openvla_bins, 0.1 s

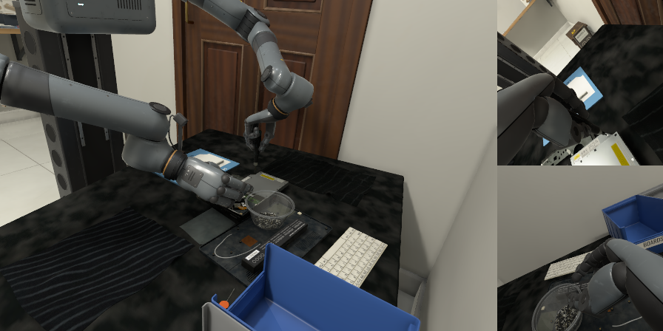R -16 48 661, 69 28 67, 55 39 -73, 8, tips 17 29 123, 25 63 125, 6 44 75, -13 40 66. L 30 -60 924, -12 90 42, 77 35 -53, 8, tips 16 -34 123, 25 -58 124, 6 -59 124, -14 -43 56. Base. Camera 960, 7 -90 -44

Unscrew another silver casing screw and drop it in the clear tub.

128 128 128 128 128 128 22 128 128 128 128 128 128 128 128 128 128 128 128 128 128 128 128 114 120 0 128 128 128 128 128 128 128 128 128 128 128 128 128 128 128
